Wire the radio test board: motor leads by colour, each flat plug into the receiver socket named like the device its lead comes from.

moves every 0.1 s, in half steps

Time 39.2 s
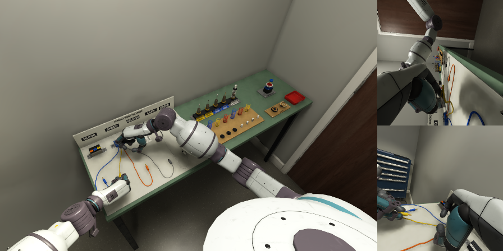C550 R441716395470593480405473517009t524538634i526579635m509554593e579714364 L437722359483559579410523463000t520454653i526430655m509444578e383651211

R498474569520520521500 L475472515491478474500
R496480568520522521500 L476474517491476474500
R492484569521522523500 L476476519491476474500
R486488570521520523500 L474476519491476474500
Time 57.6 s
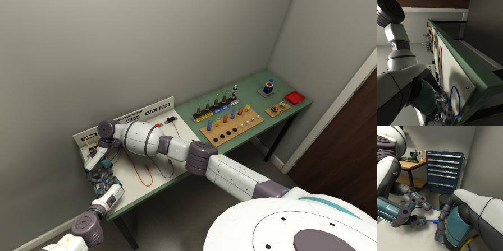C550 R412740364524589461415500447000t525543633i528568635m509554592e522682363 L422729355448550569422507437009t521463653i524421655m509446593e388665202

hold
Rt500504499i500496499m500500496
Rm500500496
Rm500500496
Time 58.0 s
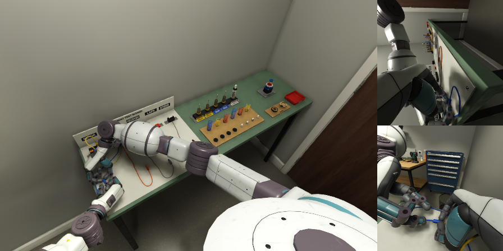C550 R412740365524589461415500447000t525544633i527567636m509553586e522682363 L422729355448550569422507437009t521463653i524421655m509446593e388665202

R500502500t500505498i501496497m500500496
R500498500m500500496
R500494500t500506498i501495497m500500496
R500492500t501505498i501496498m500500497
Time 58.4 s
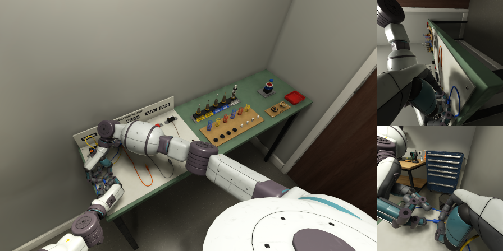C550 R412739365524589461415500447000t525544633i528568635m509553582e523682363 L422730355448550569422507437009t521463653i524421655m509446593e388665202

R500492500t500503499i500497499m500501498
Rm500502500
Rm500501502
hold
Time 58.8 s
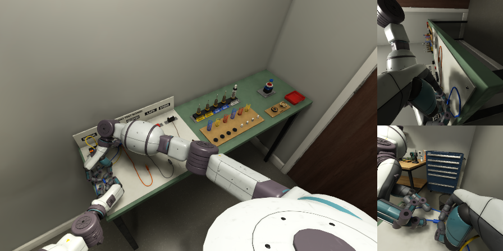C550 R412739365524589461415500448000t524544633i527568636m509555582e523681363 L422729355448550569422507437009t521463653i524421655m509446593e388665202

Rm500500502
hold
hold
hold
R500498500 L493508506500502500500
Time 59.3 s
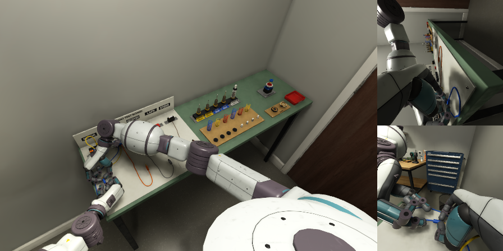C550 R412739364524589461415500447000t524544633i527568636m509555583e523681363 L422730355448550570422507437009t521463653i524421655m509446593e388665202

R500496500 L487518512500504500500
L483522515500504500500
L483520515500506500500
L489514511
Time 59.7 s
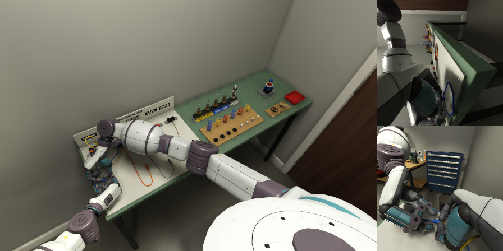C550 R412738365524589461415500448000t524544633i527568636m509555583e523681363 L419734359451550571420506440009t521463653i524421655m509446593e388666204

L492510508500502500500
L497504505500502500500
L499502502
hold
hold
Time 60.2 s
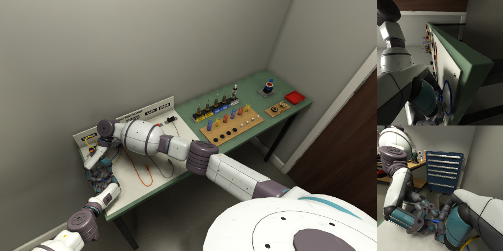C550 R412738365524589461415500447000t524544633i527568636m509555583e523681363 L418735360452550572419507441009t521463653i524421655m509446593e388667205

hold
Lt500496500i500504500
Lt500495500i500505500
L502500499t500495500i500505500
Lt500495500i501505500
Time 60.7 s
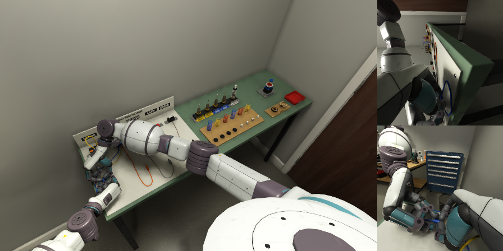C550 R412738364524589461415500447000t524544633i527568636m509555583e523681363 L418735359452550572419507441002t521458653i524426655m509446593e388667205

Lt500495500i501505500
Lt500495500i501505500
Lt500499500i500502500
Lt500495498i500506498m500500499
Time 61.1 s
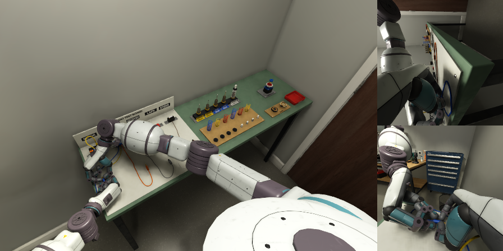C550 R412738365524589461415500447000t524544633i527568636m509555583e523681363 L418735359452550572419507441000t522456654i524429656m509446593e388667205

Lt501490496i502511496m500501496
Lt501486495i502514495
Lm500500496
Lt501486495i502513495m500500496
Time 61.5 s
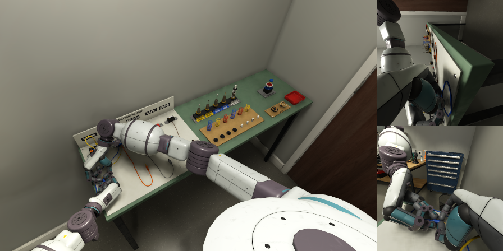C550 R412738364524589461415500447000t524544633i527568636m509555583e523681363 L418735360452550572419507441000t521454653i524430655m509446589e388667205

Lm500500496
Lm500500496
L500500500
Lt502486496m500500496
hold
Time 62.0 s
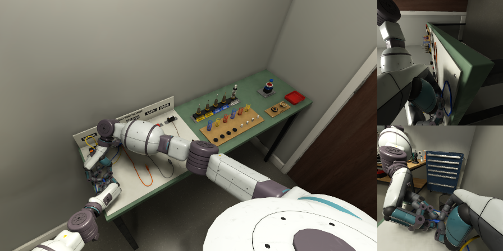C550 R412738364524589461415500448000t524544633i527568636m509555583e523681363 L418735360452550572419507441000t521454653i524430655m509446584e388667205

Lm500500496
hold
hold
Rt500501500i500498499 Lm500498498
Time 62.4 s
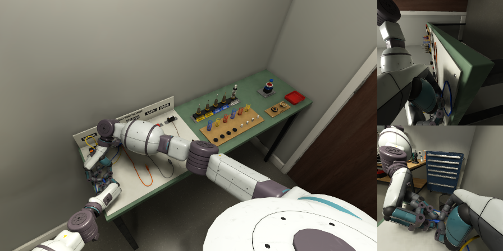C550 R412738365524589461415500448000t524544633i527568636m509555583e523681363 L418735360452550572419507441000t521454653i524430655m509446580e388667205

Rt500499500i500499500
Ri500501500
Rt500499500
Rt500499500i500502500
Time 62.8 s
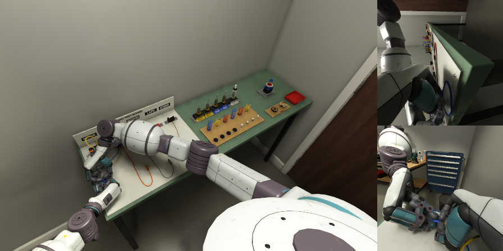C550 R412738365524589461415500448000t524543633i527568636m509555583e523681363 L418735360452550572419507441000t521454653i524430655m509444578e388667205

Rt500498500i500502500
Rt500495500i499507500
Rt500492500i498513499m500499505
Rt500495500i498513499m500500507
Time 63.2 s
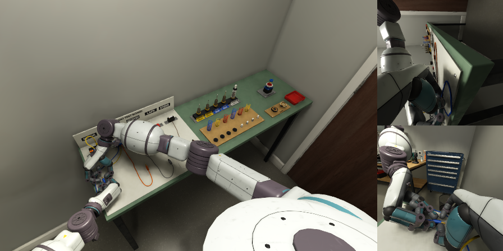C550 R412738365524589461415500447008t524537633i526578635m509554585e523681363 L418735360452550572419507441000t521454653i524430655m509444578e388667205

Rt500498500i499506500m500500507
Rt500501500i500499500m500500505
Rm500500503
R497500503m500500502
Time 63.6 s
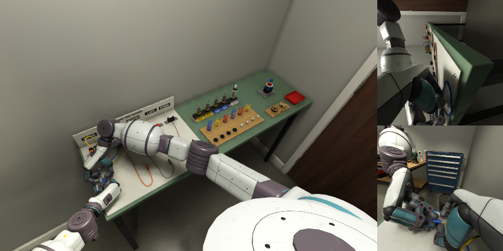C550 R412738365524589461415500447009t524537633i526580635m509554592e523681363 L418735360452550572419506441000t521454653i524430655m509444578e388667205

R494498510
R492498510
hold
hold
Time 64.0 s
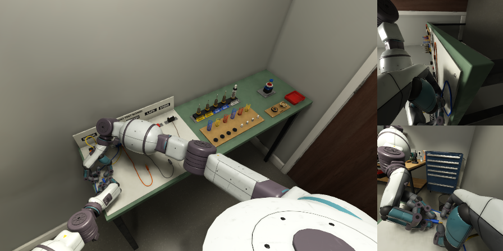C550 R411738366524589461415500447009t524537633i526579635m509554592e521680362 L418735360452550572419507441000t521454653i524430655m509444578e388667205

hold
R497488511
R496474524e492468508
R501460535501504502500e507462525 L500494500
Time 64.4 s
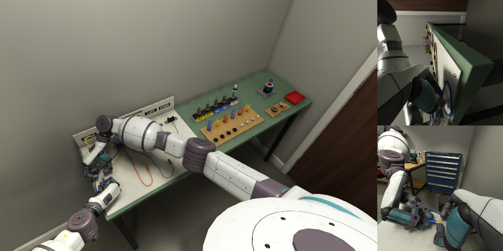C550 R410734369524589461415500448009t524537633i526579635m509554592e519677363 L418735360452550572419507441000t521454653i524430655m509444578e388667205

R512456542504508505500e530476535 L500488500
R520456544505514511500e566502546 L498476501
R524460543509522516500 L494466500499498498500
R528466542510528520500 L490462503497492488500
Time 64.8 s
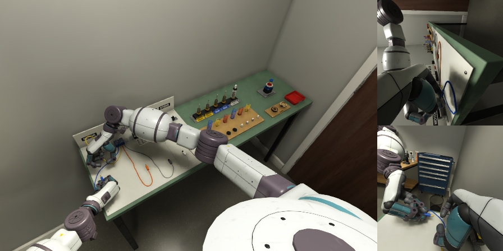C550 R414725379511593464409495459009t524537633i526579635m509554592e532676373 L417729359452551571420508440000t521454653i524430655m509444578e387663205

R528464542510528522500 L488454508496486478500
R528470542510528522500e597532530 L486458510495480472500
R527472545510528522500e589532521 L485464512494478471500
R527474547510526520500 L486466516496478470500
